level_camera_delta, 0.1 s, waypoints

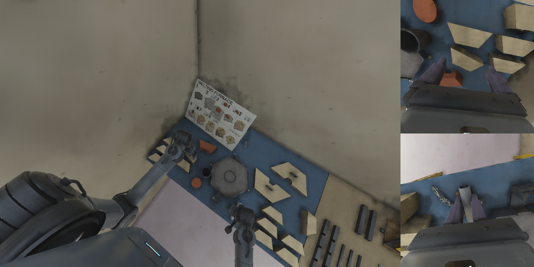R 190 949 -53, 0 100 0, -81 0 58, 23. L -76 840 264, 0 100 0, -82 0 58, 94. Base. Camera 972, 0 91 41, 100 0 0

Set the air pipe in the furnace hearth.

R500500500500500500491 L500500500501500500500 B500500500
